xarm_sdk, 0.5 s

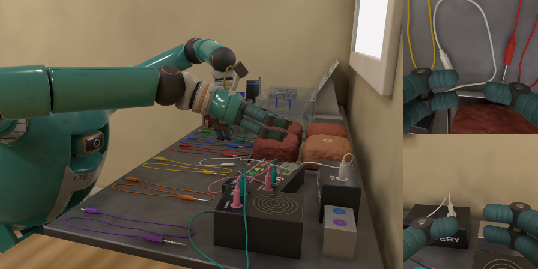R 741 -173 201, 92 22 -32, 24 -97 0, 22, tips 0 -20 130, 12 19 131, -12 19 131. L 533 150 73, 8 -4 -100, -3 100 -5, 22, tips 0 20 130, 12 -19 131, -12 -19 131. Base. Camera 803 -780 346, -34 90 -26, 94 35 -1
right.set_servo_cartesian([740.7, -172.9, 201.0, 180.0, -71.6, 13.7])
right.set_gripper_position(150)
right.move_thumb(0.0, -20.2, 129.5)
right.move_index(11.5, 19.2, 130.8)
right.move_middle(-11.5, 19.1, 130.8)
left.set_servo_cartesian([533.5, 150.3, 72.9, -177.4, 4.8, -177.9])
left.set_gripper_position(150)
left.move_thumb(0.0, 20.4, 129.5)
left.move_index(11.5, -19.0, 130.6)
left.move_middle(-11.5, -18.9, 130.8)
base.move(0.0, 0.0, 0.0)

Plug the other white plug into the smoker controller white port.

right.set_servo_cartesian([657.2, -277.9, 253.6, 181.8, -55.0, 2.4])
right.set_gripper_position(149)
right.move_index(11.5, 19.1, 130.9)
right.move_middle(-11.5, 18.8, 130.7)
left.set_servo_cartesian([534.0, 118.3, 21.1, -177.1, 3.8, -177.9])
left.set_gripper_position(149)
left.move_thumb(0.0, 20.6, 129.6)
left.move_index(11.5, -18.9, 130.7)
left.move_middle(-11.5, -18.8, 130.9)
base.move(-0.2, 0.1, 0.0)
